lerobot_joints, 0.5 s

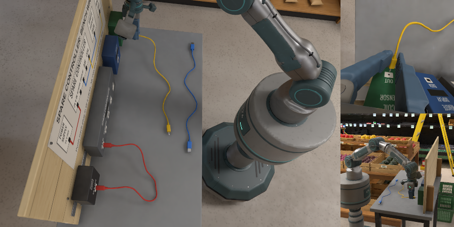R joints 25 53 62 8 68 -29, 669 -269 929, 0 13 -99, -1 99 13, 13. Torso joints 164. Base. Camera 548 491 1801, -5 -43 -90, -99 -6 8
{"j1.pos": 25.3, "j2.pos": 53.0, "j3.pos": 62.4, "j4.pos": 7.6, "j5.pos": 67.9, "j6.pos": -29.1, "grip.pos": 14, "t1.pos": 164.1, "forward.pos": 0.0, "left.pos": 0.0, "turn_left.pos": 0.0}

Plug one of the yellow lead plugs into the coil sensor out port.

{"j1.pos": 24.7, "j2.pos": 56.4, "j3.pos": 55.7, "j4.pos": 7.7, "j5.pos": 71.5, "j6.pos": -28.1, "grip.pos": 0, "t1.pos": 164.0, "forward.pos": 0.0, "left.pos": 0.1, "turn_left.pos": 0.0}
